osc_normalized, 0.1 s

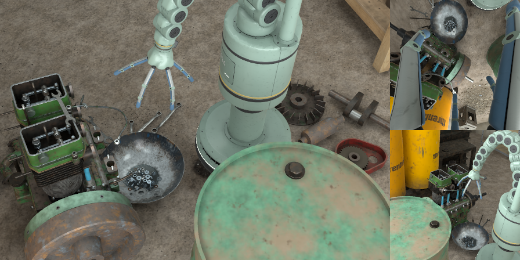R 454 69 786, 19 1 -98, 28 96 7, 182, tips 0 -100 191, 138 -45 165, 59 81 192, -59 81 192, -138 -45 165. Camera 847 1316 2221, -25 -56 -79, -93 37 3

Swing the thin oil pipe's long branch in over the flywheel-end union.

[0.012, -0.105, -0.099, 0.008, -0.021, -0.029, -1.00, 0.000, 0.000, 0.000, 0.000, 0.000, 0.000, 0.000, 0.000, 0.000, 0.000, 0.000, 0.000, 0.000, 0.000, 0.000]
